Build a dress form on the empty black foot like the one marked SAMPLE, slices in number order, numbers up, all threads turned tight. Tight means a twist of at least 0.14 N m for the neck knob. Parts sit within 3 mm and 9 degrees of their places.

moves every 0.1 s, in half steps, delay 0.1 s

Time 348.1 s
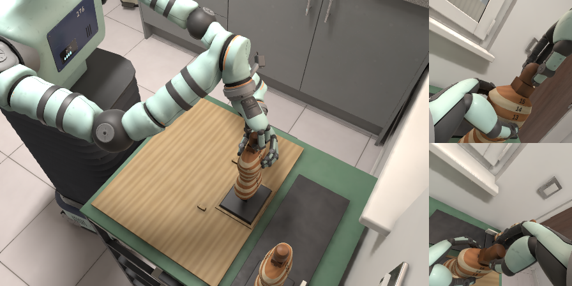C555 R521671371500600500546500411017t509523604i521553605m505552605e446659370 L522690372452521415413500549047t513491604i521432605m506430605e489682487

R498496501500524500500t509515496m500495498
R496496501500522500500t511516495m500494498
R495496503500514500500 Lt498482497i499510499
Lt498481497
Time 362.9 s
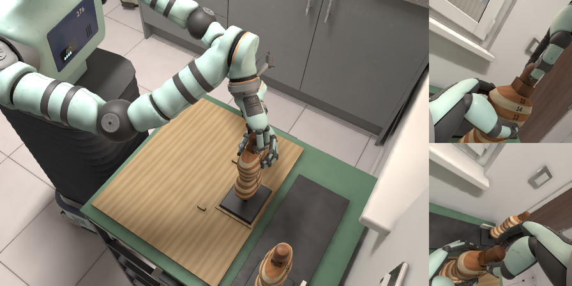C555 R522670371500600500532500405033t511516604i520562605m505562604e448657375 L522690372452521415413500549047t513491604i521432606m506430605e489682487

R496498501 Li499508499m500510498
Lt497483498
hold
hold
hold
hold
Lt497481497
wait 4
R494498501
hold
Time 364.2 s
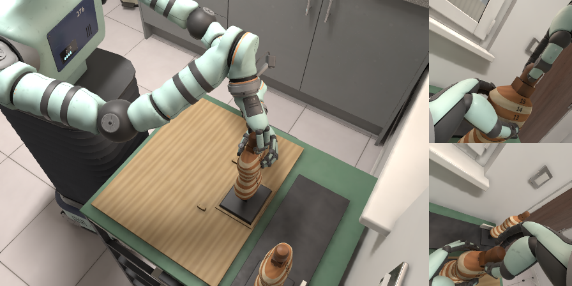C555 R522670371500600500532500405035t513515604i520563605m505563605e448657375 L522691372452521415413500549047t513491604i521432606m506430605e489682487

hold
hold
R495498503500476500500
R495498503500450500500
R494498499500426500500
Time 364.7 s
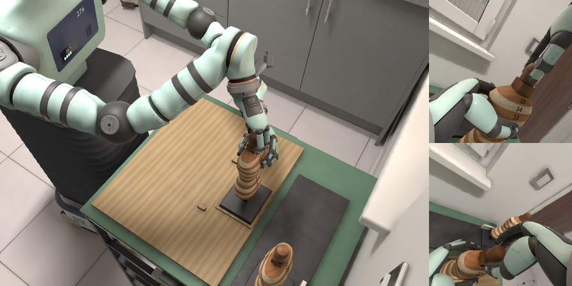C555 R522670372500600500539500408035t513515604i520563605m505563605e447658372 L522690372452521415413500549047t513491604i521432606m506430605e489682486

R494498499502410500500
R496496499502402500500
R498496501500400498500
R498496501500402498500
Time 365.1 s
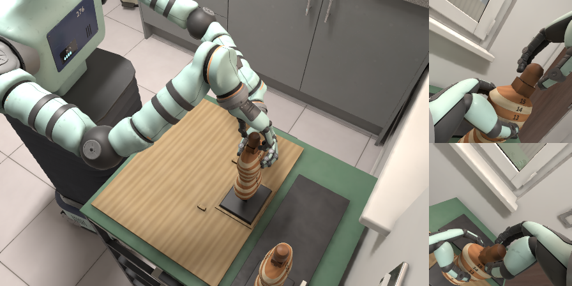C555 R521671371499600500586501450035t513515604i520563605m505563605e440662360 L522690372452521415413500549047t513491604i521432606m506430605e489682487

R498496500502404500500 Lt498482497i498508499
R500496500502418500500
R500496502502440499500
R498496501502466499500
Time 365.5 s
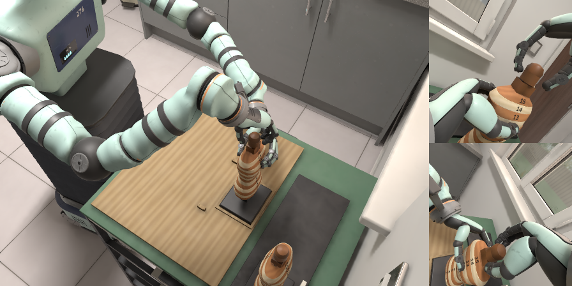C555 R521671371500600499598501517035t513515604i520563605m505563605e437664356 L522691372452521415413500549047t513491604i520432605m506430605e489682487

hold
hold
hold
hold
R500498502
